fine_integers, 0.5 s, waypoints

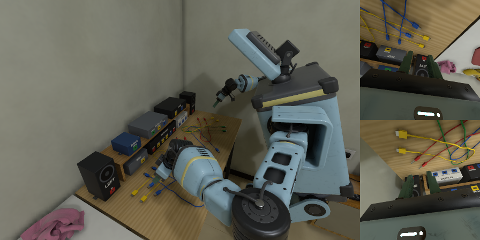R 481 -412 165, 49 -1 -87, -1 100 -1, 33. L 478 413 163, 51 2 -86, -6 100 -1, 36. Base. Camera 166 805 706, 41 -78 -48, -89 -46 -1
48119,-41226,16497,-140,26241,-115,3321,47817,41279,16319,-762,26075,105,3577,0,0,0

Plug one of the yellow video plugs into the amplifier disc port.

48156,-41222,16474,-141,26244,-113,3321,51510,42345,12474,-8219,25072,2230,3577,-3,4,0
